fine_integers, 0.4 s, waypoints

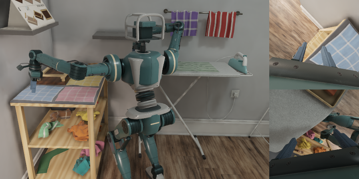R 339 -121 166, 0 0 -100, -95 -33 0, 110. L 86 699 107, -2 21 -98, 99 10 0, 44. Base. Camera -1330 683 660, 84 -39 -39, -41 -91 3
33924,-12065,16588,25555,-18234,58,11000,8593,69907,10710,-19944,-22076,-2092,4378,0,0,0

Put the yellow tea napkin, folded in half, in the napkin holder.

33899,-12107,16594,25570,-18247,61,11000,8585,69868,10755,-19937,-22071,-2096,4378,341,-6,2524
